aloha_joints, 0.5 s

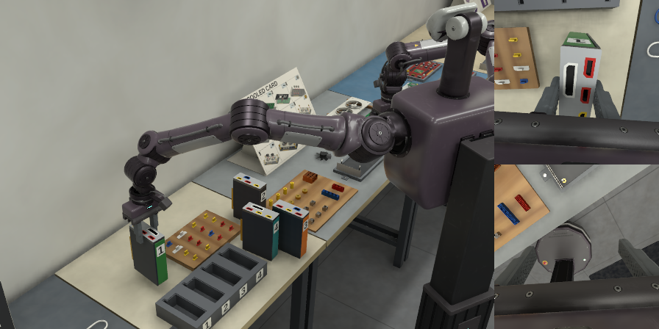R joints 112 36 -115 104 -74 14 156, 476 -158 239, 0 0 -100, 0 -100 0, 110. L joints -44 113 -8 54 -49 42 100, 344 739 186, 0 1 -100, -37 93 1, 40. Torso joints 847. Base. Camera -930 1028 1221, 77 -36 -53, -42 -91 0
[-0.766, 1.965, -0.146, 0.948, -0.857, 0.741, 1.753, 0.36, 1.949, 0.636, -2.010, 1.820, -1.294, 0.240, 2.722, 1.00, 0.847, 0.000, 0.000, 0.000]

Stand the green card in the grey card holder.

[-0.064, 1.976, -0.691, 1.226, -0.955, 0.624, 1.717, 0.27, 1.952, 0.637, -2.009, 1.818, -1.297, 0.245, 2.719, 1.00, 0.845, 0.000, 0.000, 0.000]
